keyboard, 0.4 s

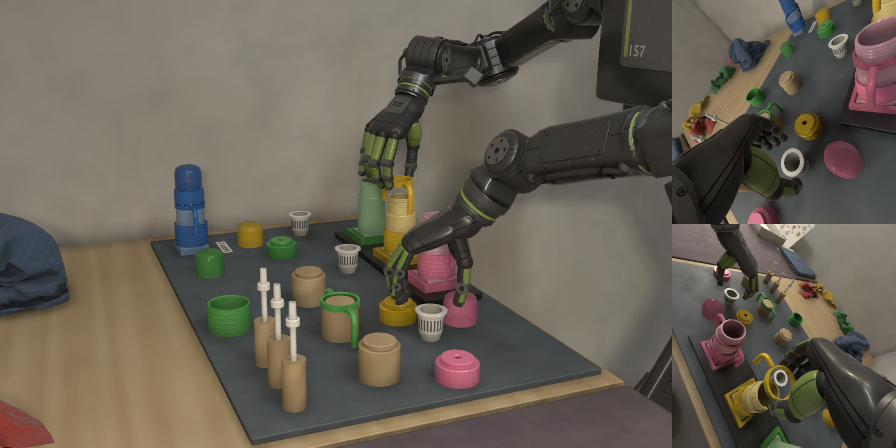R 102 301 1304, -2 100 0, -62 -1 -78, 48, tips 15 15 124, 21 79 125, 4 78 125, -12 72 122, -28 90 109. L 129 397 1013, 0 100 1, 95 0 -32, 59, tips 15 -10 124, 21 -84 125, 4 -84 125, -12 -85 122, -27 -87 109. Base. Camera 470, 0 28 96, 100 1 0

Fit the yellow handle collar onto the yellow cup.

R> d7 f13 w7 x14
